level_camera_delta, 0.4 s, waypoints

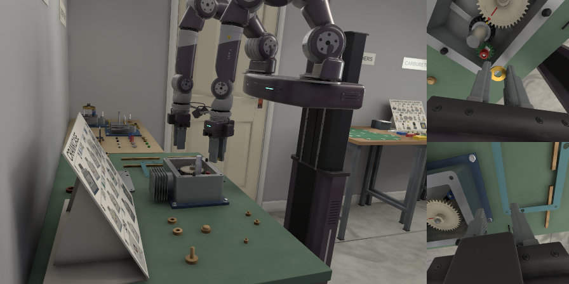R -103 298 1192, 1 100 0, -35 0 94, 40. L 34 289 1021, 0 100 0, 67 0 74, 23. Base. Camera 426, 2 23 97, 100 -8 0

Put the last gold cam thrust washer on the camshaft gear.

R469513550501500500500 L447499542501496500495 B500500500
